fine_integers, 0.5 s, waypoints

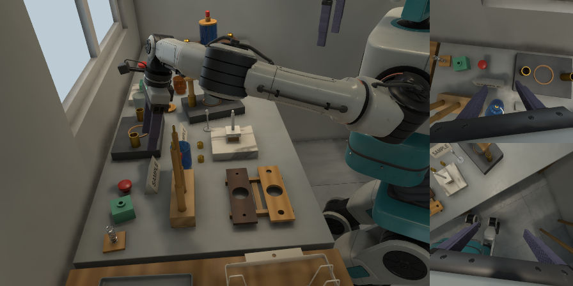R 306 -211 288, 0 0 -100, 0 -100 0, 128. L 615 322 112, 17 22 -96, 79 -61 0, 78. Base. Camera 37 827 636, 46 -66 -60, -84 -55 -4
30626,-21139,28840,-31394,4,-16,12800,61548,32195,11181,-26913,-13209,-3770,7844,0,0,0

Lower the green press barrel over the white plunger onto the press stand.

30623,-21138,28838,-31401,5,-10,12800,57498,47933,8375,-26595,-14210,-3045,7844,-24,0,4
